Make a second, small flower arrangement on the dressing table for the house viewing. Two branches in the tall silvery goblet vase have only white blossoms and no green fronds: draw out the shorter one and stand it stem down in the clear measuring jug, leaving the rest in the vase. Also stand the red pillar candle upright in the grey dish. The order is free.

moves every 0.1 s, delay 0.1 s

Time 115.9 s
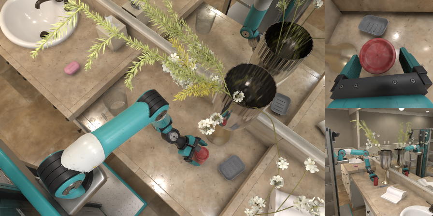C567 R549797312575557467460499408094e493697333

R503504498
hold
hold
R500500500500500500493
hold
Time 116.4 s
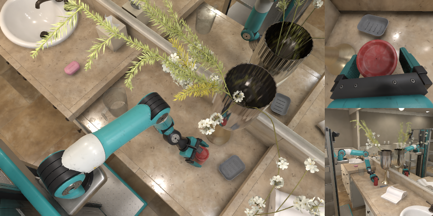C567 R551798311575557467460499408088e494699332

R500500500500500500493
hold
R500500500500500500493
hold
R500500500500500500493
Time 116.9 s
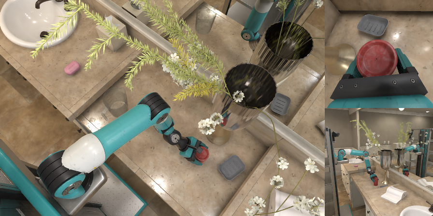C567 R551798311575557467460499408074e494699332

hold
R500499500500500500493
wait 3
R500500500500500500493
R500498500500500500504
R500490500
